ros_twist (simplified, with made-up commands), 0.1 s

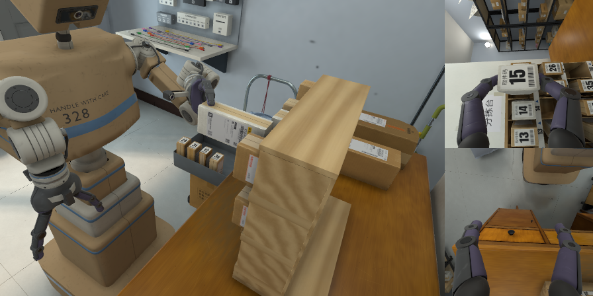R 349 -281 406, 0 0 -100, 0 100 0, 126, tips 0 -74 146, 0 74 147. L 539 -34 643, 70 -71 0, 0 1 -100, 57, tips 0 37 146, 0 -37 146. Base. Camera 786 -456 915, -36 73 -58, 86 50 8

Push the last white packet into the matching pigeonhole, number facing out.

right_twist: {linear: {x: 0.000, y: 0.000, z: 0.000}, angular: {x: 0.00, y: 0.00, z: 0.00}}
right_gripper: {position: 0.126}
right_thumb: {thumb_x: 0.000, thumb_y: 0.000, thumb_z: 0.000}
right_index: {index_x: 0.000, index_y: 0.000, index_z: 0.000}
left_twist: {linear: {x: 0.184, y: -0.006, z: -0.006}, angular: {x: 0.00, y: 0.00, z: 0.00}}
left_gripper: {position: 0.043}
left_thumb: {thumb_x: 0.000, thumb_y: 0.000, thumb_z: 0.000}
left_index: {index_x: 0.000, index_y: 0.000, index_z: 0.000}
cmd_vel: {linear: {x: 0.000, y: 0.000}, angular: {z: 0.00}}
